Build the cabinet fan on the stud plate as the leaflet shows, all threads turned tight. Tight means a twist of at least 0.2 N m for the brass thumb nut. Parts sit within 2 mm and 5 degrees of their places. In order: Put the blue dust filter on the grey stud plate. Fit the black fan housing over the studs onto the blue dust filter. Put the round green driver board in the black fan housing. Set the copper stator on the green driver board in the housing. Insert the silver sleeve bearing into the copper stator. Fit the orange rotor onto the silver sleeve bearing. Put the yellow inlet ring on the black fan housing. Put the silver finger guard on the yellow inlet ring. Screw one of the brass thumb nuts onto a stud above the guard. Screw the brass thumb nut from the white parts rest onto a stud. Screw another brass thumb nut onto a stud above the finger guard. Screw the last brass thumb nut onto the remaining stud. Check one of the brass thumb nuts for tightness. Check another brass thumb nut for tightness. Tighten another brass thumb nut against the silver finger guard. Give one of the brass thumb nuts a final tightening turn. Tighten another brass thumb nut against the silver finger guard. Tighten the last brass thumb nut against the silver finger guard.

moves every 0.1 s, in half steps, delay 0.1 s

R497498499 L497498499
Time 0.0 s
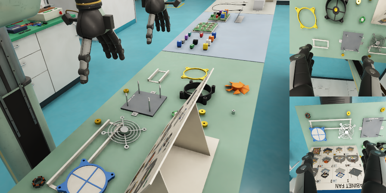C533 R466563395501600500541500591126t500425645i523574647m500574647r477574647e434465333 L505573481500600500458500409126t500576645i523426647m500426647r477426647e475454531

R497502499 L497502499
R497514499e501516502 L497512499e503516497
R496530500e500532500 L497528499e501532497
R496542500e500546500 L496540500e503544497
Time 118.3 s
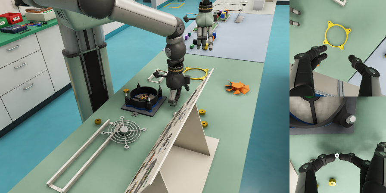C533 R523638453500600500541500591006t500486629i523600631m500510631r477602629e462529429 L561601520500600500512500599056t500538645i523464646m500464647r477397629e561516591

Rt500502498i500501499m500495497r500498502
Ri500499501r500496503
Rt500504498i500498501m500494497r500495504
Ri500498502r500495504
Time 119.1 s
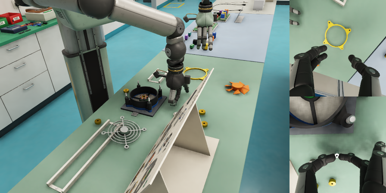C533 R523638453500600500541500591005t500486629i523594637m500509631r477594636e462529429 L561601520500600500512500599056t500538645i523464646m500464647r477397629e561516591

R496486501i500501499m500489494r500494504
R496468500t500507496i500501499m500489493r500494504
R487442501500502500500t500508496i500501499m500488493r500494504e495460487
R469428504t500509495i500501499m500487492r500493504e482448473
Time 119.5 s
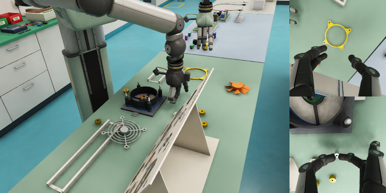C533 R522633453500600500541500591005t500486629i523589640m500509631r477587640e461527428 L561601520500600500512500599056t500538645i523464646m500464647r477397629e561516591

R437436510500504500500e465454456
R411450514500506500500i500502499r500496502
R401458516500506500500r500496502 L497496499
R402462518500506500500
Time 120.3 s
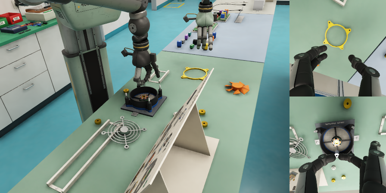C533 R490615459501600499547500588005t500486629i523589640m500509631r477579645e444514411 L561600520500600500512500599056t500538645i523464646m500464647r477397629e561515591

R498548501
R498546501e508528503
R498536501e509516505
R496524501e506514504
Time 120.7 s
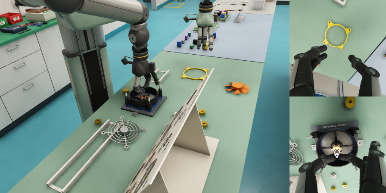C533 R490625459500600500548500588005t500486629i523589640m500509631r477579645e445520411 L561601520500600500512500599056t500538645i523464646m500464647r477397629e561516591

R496512501
hold
R499498498499500498500
hold
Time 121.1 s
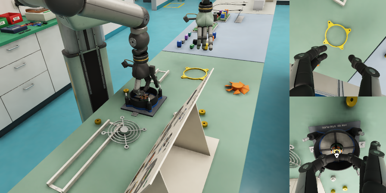C533 R490628459500600500548500588005t500486629i523589640m500509631r477579645e446522412 L561600520500600500512500599056t500538645i523464646m500464647r477397629e561515591

hold
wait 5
R496502501
R498508501501500502500
R498508501
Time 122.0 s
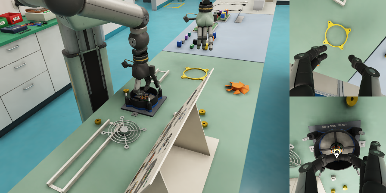C533 R490628459501600499548500588005t500486629i523589640m500509631r477579645e445522411 L561600520500600500512500599056t500538645i523464646m500464647r477397629e561515591

R497506499
hold
hold
hold
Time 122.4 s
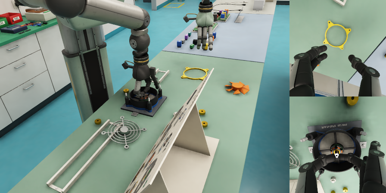C533 R490629459500600500548500588005t500486629i523589640m500509631r477579645e446523412 L561600520500600500512500599056t500538645i523464646m500464647r477397629e561515591

R498498501
hold
R496496500
hold
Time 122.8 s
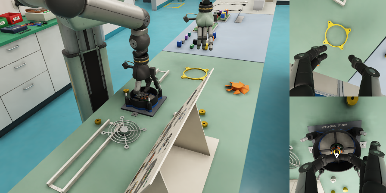C533 R490629459500600500548500588005t500486629i523589640m500509631r477579645e446523412 L561600520500600500512500599056t500538645i523464646m500464647r477397629e561515591

hold
R498500501
hold
R498502501
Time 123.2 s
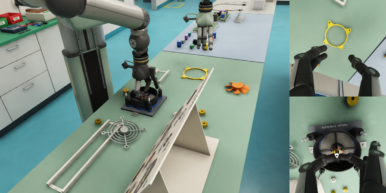C533 R490629459500600500548500588005t500486629i523589640m500509631r477579645e446523412 L561600520500600500512500599056t500538645i523464646m500464647r477397629e561515591

hold
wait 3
R496496501
hold
hold
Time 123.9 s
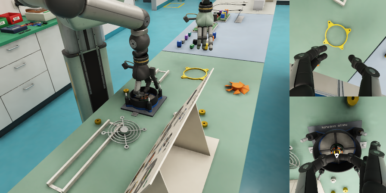C533 R490629459500600500548500588005t500486629i523589640m500509631r477579645e446523412 L561600520500600500512500599056t500538645i523464646m500464647r477397629e561515591

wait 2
R498500501
hold
R497500499
hold
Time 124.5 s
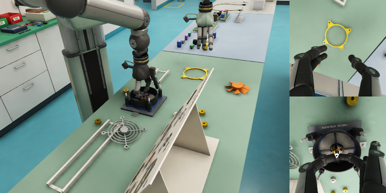C533 R490629459500600500548500588005t500486629i523589640m500509631r477579645e446523412 L561600520500600500512500599056t500538645i523464646m500464647r477397629e561515591

hold
R498500501
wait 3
R496500501
hold
hold
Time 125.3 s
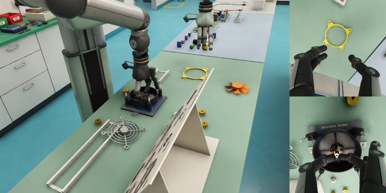C533 R490630459500600500548500588005t500486629i523589640m500509631r477579645e446523412 L561600520500600500512500599056t500538645i523464646m500464647r477397629e561515591

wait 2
R498502501
R498504501
hold
R497500499
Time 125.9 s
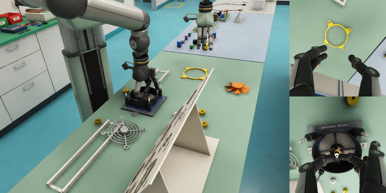C533 R490630459500600500548500588005t500486629i523589640m500509631r477579645e446524412 L561600520500600500512500599056t500538645i523464646m500464647r477397629e561515591

hold
hold
Rt500507496m500489494r500499500
Rt500502499m500496498
Rt500499500m500501500r500501500
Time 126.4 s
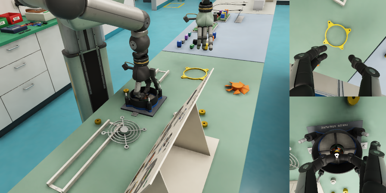C533 R490630459500600500548500588005t500486629i523589640m500509631r477578645e446524412 L561600520500600500512500599056t500538645i523464646m500464647r477397629e561515591

Rr500501500
Rt500498500
Rt500497500i500503498m500504500r500505497
Rt500495500i500506496m500507500r500513492
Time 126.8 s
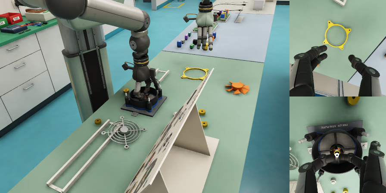C533 R490630459500600500548500588006t500485629i523589640m500509631r477579645e446524412 L561600520500600500512500599056t500538645i523464646m500464647r477397629e561515591

Rt500493500m500509500r500514492
Rt500496500i500505496r500513491
Ri500504497r500512492
Ri500504497r500509493
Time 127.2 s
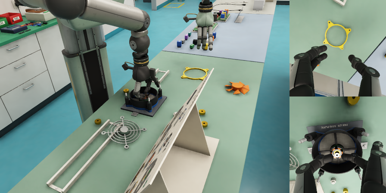C533 R490630459500600500548500588020t500480629i523593637m500517631r477593637e446524412 L561600520500600500512500599056t500538645i523464646m500464647r477397629e561515591

Ri500504497r500507495
Ri500504496
Ri500504496
hold
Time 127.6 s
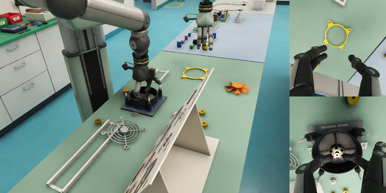C533 R490630459500600500548500588022t500479629i523596635m500519631r477602630e446524412 L561600520500600500512500599056t500538645i523464646m500464647r477397629e561515591

Ri500505496r500501499
hold
R498496501i500503497r500502498 L499498498
R496478501i500504496 L508502488
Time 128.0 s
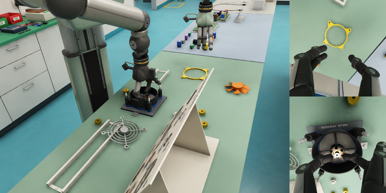C533 R490630459500600500548500588022t500479629i523599632m500519631r477601631e446524412 L561600520500600500512500599056t500538645i523464646m500464647r477397629e561515591

R492456497 L519508473500498500500
R479432485 L536516451500494500500
R463422472 L549520435500492500500
R443434456e435448462 L556522426499492498500
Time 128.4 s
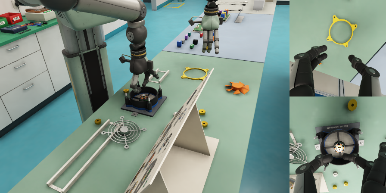C533 R487619457500600500548500588022t500479629i523602629m500519631r477601631e443518410 L567603512499600500510500600056t500538645i523464646m500464647r477397629e564513584

R426456444e417460456 L557524423499494498500
R414470438e404474455 L559526422499492498500
R412480436e397482458 L559524422499492498500
R412484438e396488467 L560524424499492498500
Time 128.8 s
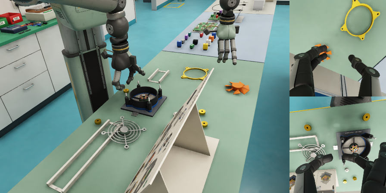C533 R471610445501600500548500588022t500479629i523602629m500519631r477601631e425509400 L580609495499600500504500600056t500538645i523464646m500464647r477397629e568509565

R414484438e387492470 L559526427499492498500
R414484438e384492480 L550536437499494498500
R416484437e381492490 L540544449499496498500e500540431
R414484438e378498497 L524544473
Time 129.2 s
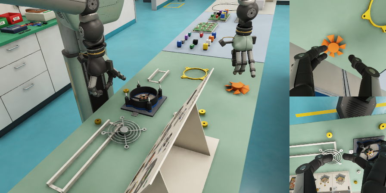C533 R453607431501600500547500588022t500479629i523602629m500519631r477601631e400507394 L592617479499600501499499600056t500538645i523464646m500464647r477397629e569512544

R414484438e375504505 L508538493499498498500
R415484439e381508516 L500518500
R412484438e381512525
R416484437e390516532
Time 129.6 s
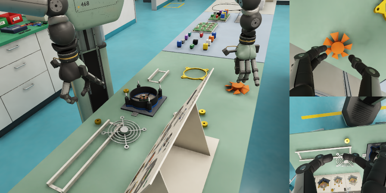C533 R434604417501600500547500588022t500479629i523602629m500519631r477601631e371507396 L594624476500600500498500600056t500538645i523464646m500464647r477397629e568518538

R415484435501500502500e392520537
R416484437e404524541
R420484442
R439492456
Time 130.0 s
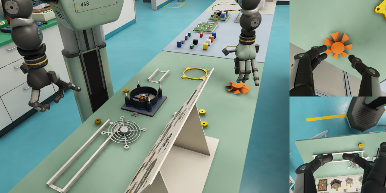C533 R416601403500600501547499588022t500479629i523602629m500519631r477601631e347512405 L594623476500600500498500600056t500538645i523464646m500464647r477397629e568518539

R460498471498500501500
R481500486e494498507
hold
hold
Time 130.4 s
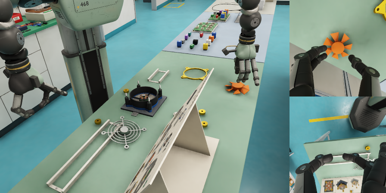C533 R408600398500600500547500588022t500479629i523602629m500519631r477601631e338516410 L594623476500600500498500600056t500538645i523464646m500464647r477397629e568518538

L499500503
hold
R499498503
hold
R500498504
hold
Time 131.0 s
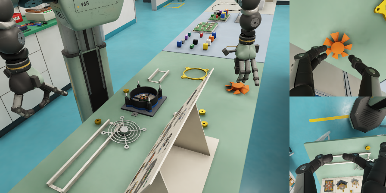C533 R408600398500600500547500588022t500479629i523602629m500519631r477601631e339515410 L594623476500600500498500600056t500538645i523464646m500464647r477397629e568518538

hold
hold
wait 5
L499512503500502500500
L500528500
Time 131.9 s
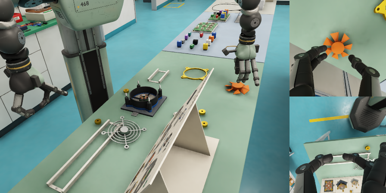C533 R408600398500600500547500588022t500479629i523602629m500519631r477601631e339515410 L594624476500600500498500600056t500538645i523464646m500464647r477397629e568518538

L500542500500504500500
L500544500
L500536504
L501522502
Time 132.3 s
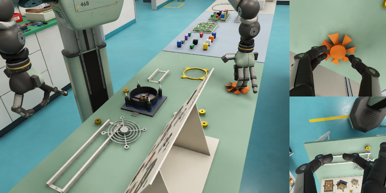C533 R408600398500600500547500588022t500479629i523602629m500519631r477601631e339515410 L594633476500600501500499600056t500538645i523464646m500464647r477397629e568522536

L499510503
hold
hold
hold
Lt500496500i500503500m500504500
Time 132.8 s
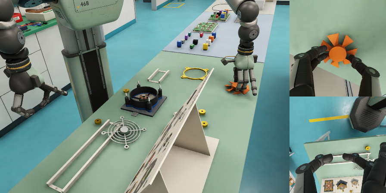C533 R408600398500600500547500588022t500479629i523602629m500519631r477601631e339515410 L594635476500600500500500600056t500538645i523464646m500464647r477397629e568524535

Lt500493500i500507500m500507500
Lt500490500i500510500m500510500
Lt500488500i500512501m500511500
Lt500488500i500512501m500512500
Lt500499499i500507500m500501499
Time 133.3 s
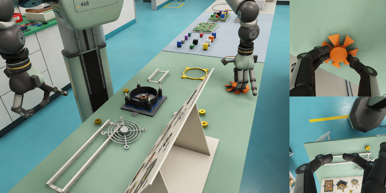C533 R408600398500600500547500588022t500479629i523602629m500519631r477601631e339515410 L594635476500600500500500600041t500531645i523471646m500473647r477397629e568524536

Lt500495498i500500499m500505498r500502501
Lt500491497i500501498m500508497r500505505
Lt500489497i500502498m500509498r500506505
Lr500506505
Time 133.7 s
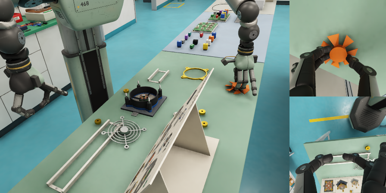C533 R408600398500600500547500588022t500479629i523602629m500519631r477601631e339515410 L594635476500600500500500600039t500530645i523475646m500473647r477400631e568524535

Li500504499m500510498r500506505
Lr500507505
Lr500507505
Lr500506504
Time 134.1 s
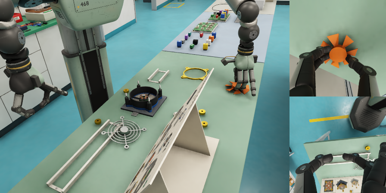C533 R408600398500600500547500588022t500479629i523602629m500519631r477601631e339515410 L594635476500600500500500600038t500529645i523476646m500473647r477406637e568524535

Lr500506504
L498492501
L498480501
L499458503
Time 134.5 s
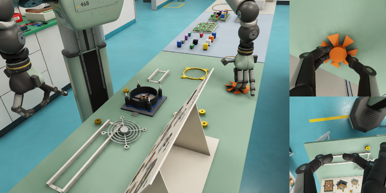C533 R408600398500600500547500588022t500479629i523602629m500519631r477601631e339515410 L594634476500600500500500600038t500529645i523476646m500473647r477414642e568524536

L498432501
L484418498498502501500
L460416492500506500500e499456513
L433436490500508500500e498462512
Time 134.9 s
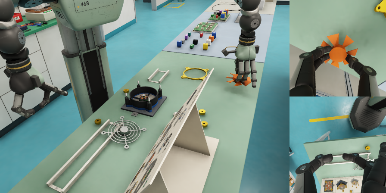C533 R408600398500600500547500588022t500479629i523602629m500519631r477601631e339515410 L593622475500600500501500600038t500529645i523476646m500473647r477415642e569518539

L410466485500512500500t500489497m500512497e497480499
R500498500 L397490481500514500500t500487497i500505499m500513497e498494490
L393498481500514500500t500486496i500506499m500514496e497498482
L396498482501512502500e496496474
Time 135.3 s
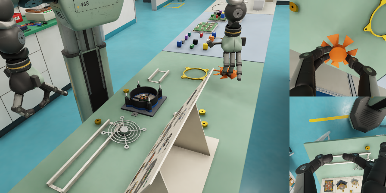C533 R408600398500600500547500588022t500479629i523602629m500519631r477601631e339515410 L575613473501600500509500600038t500529645i523476646m500473647r477415642e568512541

L393498481501514502500e495496472
L396496482500514500500e493500462
L394496483500514500500e491498456
L394496483498512501500
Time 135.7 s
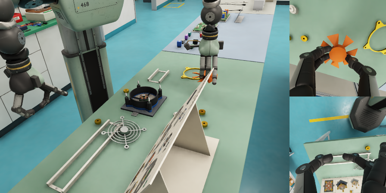C533 R408600398500600500547500588022t500479629i523602629m500519631r477601631e339516410 L552613469501600500519500598038t500528645i523476646m500473647r477415642e567511535

L396500484500512500500
L396496482500514500500
L393496481501514502500e473496429
L396498482499514503500
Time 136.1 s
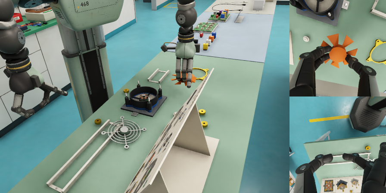C533 R408600398500600500547500588022t500479629i523602629m500519631r477601631e339515410 L529613465502600499529500596038t500528645i523476646m500473647r477415642e564511523

L396498484498514501500
L396498484500514500500
L396496484500514500500
L403500485500512500500e448502426
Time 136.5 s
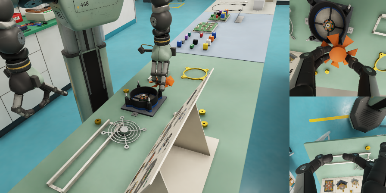C533 R408600398500600500547500588022t500479629i523602629m500519631r477601631e339515410 L507613461501600499539500592038t500528645i523476646m500473647r477415642e556511508

L422508488500510500500
L449520492
L480534499498502501500
L500538504
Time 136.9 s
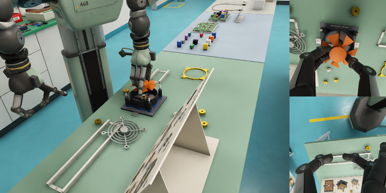C533 R408600398500600500547500588022t500479629i523602629m500519631r477601631e339515410 L490615458502600499545500589038t500528645i523476646m500473647r477415642e546513494

L502534506
L501522502
hold
hold
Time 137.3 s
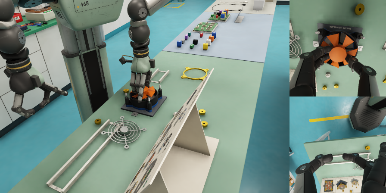C533 R409600398500600500547500588022t500479629i523602629m500519631r477601631e339515410 L489622458501600498545501589038t500528645i523476646m500473647r477415642e546519494

L500498504
hold
hold
hold
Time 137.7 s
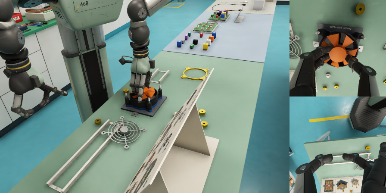C533 R408600398500600500547500588022t500479629i523602629m500519631r477601631e339515410 L489622458501600498546501589038t500528645i523476646m500473647r477415642e546519494

L501498504
hold
L501498504
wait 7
L503504503498500501500
L503510503496500501500
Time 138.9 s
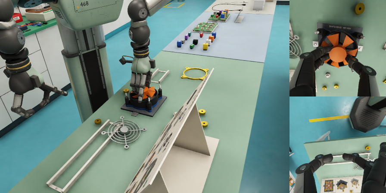C533 R408600398500600500547500588022t500479629i523602629m500519631r477601631e339515410 L490622459501600498545501589038t500528645i523476646m500473647r477415642e546519494

L503512503
L501510504
L501508502
L501506502
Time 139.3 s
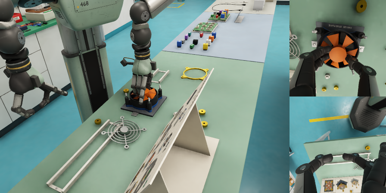C533 R408600398500600500547500588022t500479629i523602629m500519631r477601631e339515410 L490625459500600497546503589038t500528645i523476646m500473647r477415642e547521495

L501506502
hold
L501504502
hold
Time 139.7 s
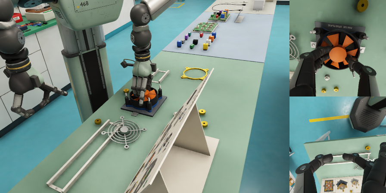C533 R408600398500600500547500588022t500479629i523602629m500519631r477601631e339515410 L490626459500600497546502589038t500528645i523476646m500473647r477415642e547522495

hold
hold
L500502504
L500508504
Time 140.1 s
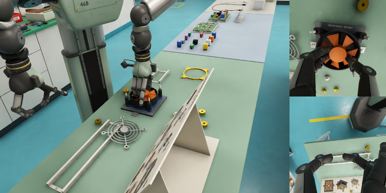C533 R408600398500600500547500588022t500479629i523602629m500519631r477601631e339515410 L490626459500600497546503589038t500528645i523476646m500473647r477415642e547522495

L501508502i500505499m500515495
L501506502
hold
hold
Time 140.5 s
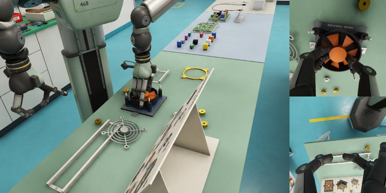C533 R408600398500600500547500588022t500479629i523602629m500519631r477601631e339515410 L490628458500600497545503589038t500528645i523476646m500473646r477415642e547523494

hold
L501500504t500494499i500503500m500508499
Lt500501500i500501500m500501500
Li500499500m500499500
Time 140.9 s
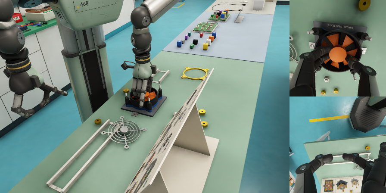C533 R408600398500600500547500588022t500479629i523602629m500519631r477601631e339515410 L490628459500600497546503589038t500528645i523475647m500472647r477415642e547523494

hold
L499498503t500501500i500499500m500499500
Li500499500
Lt500505500i500495500m500496500r500499499
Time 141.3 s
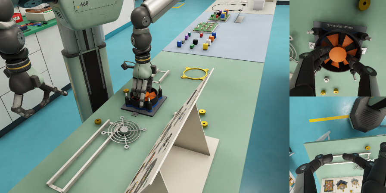C533 R408600398500600500547500588022t500479629i523602629m500519631r477601631e339515410 L490628459500600497546503589042t500530645i523474647m500470647r477415642e547523494

Lt500505500i500493500r500491494
Lt500504500r500490493
Lt500502500m500499500r500489492
Lr500491493
